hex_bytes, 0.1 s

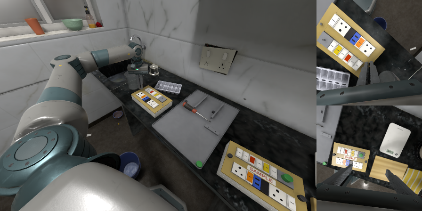R 531 298 31, 0 100 0, 84 0 -55, 128. L -134 467 664, 0 100 0, -100 0 -5, 7. Base. Camera 1388, 0 71 71, 100 0 0

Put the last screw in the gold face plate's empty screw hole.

8008008008008008000008007FE81A800800800FF0800800800
